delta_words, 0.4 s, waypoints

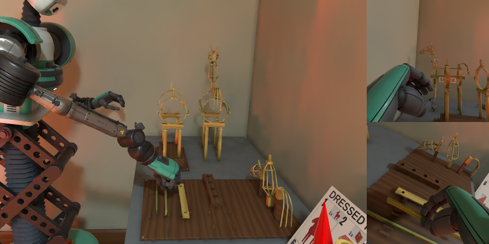R -37 463 918, -3 96 28, 100 0 9, 1, tips 16 38 124, 24 54 125, 7 53 126, -9 41 57, -20 38 54. L -291 328 1461, 83 35 -43, -53 73 -43, 13, tips 15 -33 124, 21 -61 125, 4 -61 125, -12 -62 122, -28 -63 109. Base. Camera 524, 1 26 97, 100 -4 0

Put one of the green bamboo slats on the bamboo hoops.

R left 2 up 154 away 2 close 1t501510497i499496498m499494497r500500500l501500500 L right 0 open 1t500500500i500500500m500500499r500501500
